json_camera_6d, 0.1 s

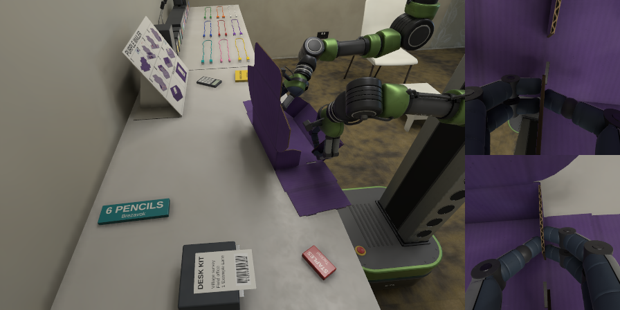R 139 -166 917, -67 64 38, -24 -66 71, 0, tips 0 -6 144, 12 8 146, -12 7 146. L 255 -4 767, -9 75 66, -25 -65 71, 0, tips 0 7 127, 12 -8 129, -12 -8 129. Base. Camera 571, -3 -73 -68
{"right": {"position": [0.139, -0.166, 0.917], "rotation": [-0.707, -0.385, -0.593, -0.237, -0.661, 0.712], "gripper": 0.000, "thumb": [0.000, -0.006, 0.144], "index": [0.012, 0.008, 0.146], "middle": [-0.012, 0.007, 0.146]}, "left": {"position": [0.255, -0.004, 0.767], "rotation": [-0.965, 0.100, -0.244, -0.248, -0.654, 0.715], "gripper": 0.000, "thumb": [0.000, 0.007, 0.127], "index": [0.012, -0.008, 0.129], "middle": [-0.012, -0.008, 0.129]}, "base": [0.000, 0.000, 0.000]}

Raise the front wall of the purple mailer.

{"right": {"position": [0.138, -0.165, 0.918], "rotation": [-0.700, -0.393, -0.596, -0.237, -0.659, 0.713], "gripper": 0.000, "thumb": [0.000, 0.016, 0.131], "index": [0.012, -0.014, 0.134], "middle": [-0.012, -0.013, 0.135]}, "left": {"position": [0.248, 0.008, 0.776], "rotation": [-0.968, 0.188, -0.164, -0.248, -0.655, 0.714], "gripper": 0.000, "thumb": [0.000, -0.008, 0.117], "index": [0.012, 0.005, 0.123], "middle": [-0.012, 0.005, 0.123]}, "base": [0.000, 0.000, 0.000]}
